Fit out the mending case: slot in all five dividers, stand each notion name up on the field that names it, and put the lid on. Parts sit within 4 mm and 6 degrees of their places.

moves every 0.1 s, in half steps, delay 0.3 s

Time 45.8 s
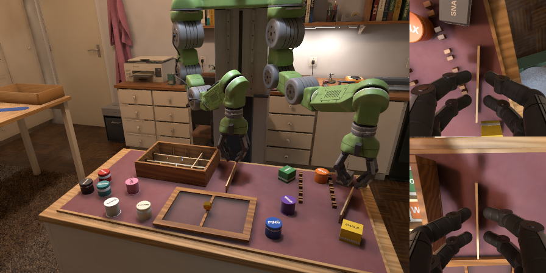C523 R523617469500600500595500470015t518485646i518515646m482515646r482484646e495583536 L605617425500600500580500439015t518515646i518484646m482484646r482516646e587569499

R499520502
R497538501e498514504
R497548501e497510507
R497546501
R499542502
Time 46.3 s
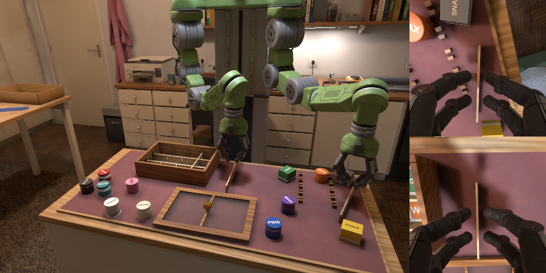C523 R523618469500600500595500470015t518485646i518515646m482515646r482484646e495584536 L605617425500600500580500439015t518515646i518484646m482484646r482516646e587569499

R499534502t500502500i500498500m500498500r500502500
R499522502t500505500i500496500m500496500r500504500
R498512504i500496500m500496500
R499506502t500505500i500496500m500495500r500504500
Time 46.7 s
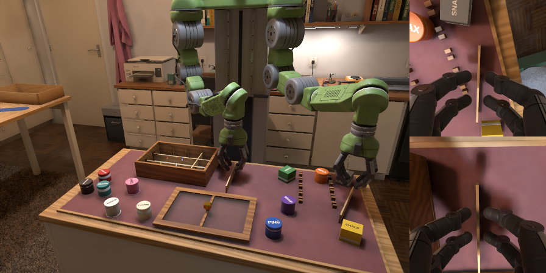C523 R522627469500600500595500470015t518485646i518515646m482515646r482484646e495588538 L605617425500600500580500439015t518515646i518484646m482484646r482516646e587569499

Rt500504500i500496500m500495500r500504500
Rt500504500i500496500m500495500r500504500
Rt500505500i500495500m500495500r500504500
Rt500501500i500499500m500499500r500501500
